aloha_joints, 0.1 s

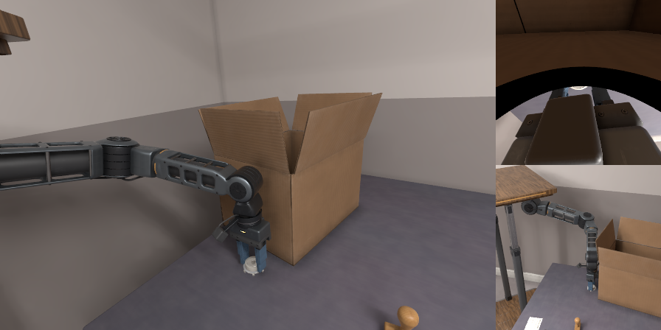R joints 38 79 97 82 100 81 103, 443 -599 771, 0 -1 -100, -70 -71 1, 44. Torso joints 255. Camera -65 -559 1219, 94 -9 -33, -12 -99 -8
[0.667, 1.382, 1.693, 1.423, 1.746, 1.414, 1.806, 0.47, 0.255]

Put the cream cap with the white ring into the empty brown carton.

[0.633, 1.409, 1.682, 1.499, 1.730, 1.439, 1.770, 0.44, 0.255]
